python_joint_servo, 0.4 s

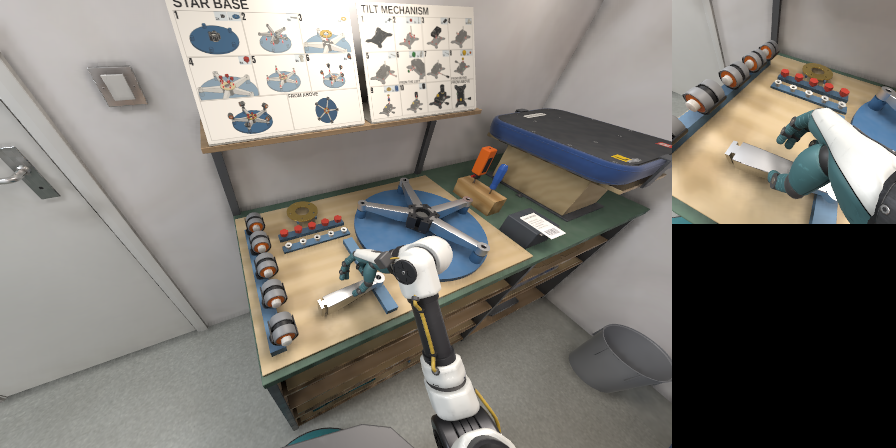R joints 17 14 126 44 -94 16, 466 -148 87, -12 45 -88, 96 27 1, 38, tips 15 20 124, 23 73 126, 7 74 125, -10 40 66, -22 39 59. Torso joints 245. Base. Head -13 35. Camera 138 -22 608, 72 -18 -67, -22 -98 3
arm.servo_j([0.299, 0.238, 2.196, 0.763, -1.649, 0.281])
arm.gripper.move(0.038)
arm.move_thumb(0.015, 0.020, 0.124)
arm.move_index(0.023, 0.073, 0.126)
arm.move_middle(0.007, 0.074, 0.125)
arm.move_ring(-0.010, 0.040, 0.066)
arm.move_little(-0.022, 0.039, 0.059)
torso.move(0.245)
base.move(0.000, 0.000, 0.000)
head.move(-0.222, 0.614)

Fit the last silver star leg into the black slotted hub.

arm.servo_j([0.292, 0.240, 2.185, 0.773, -1.636, 0.260])
arm.move_little(-0.021, 0.040, 0.059)
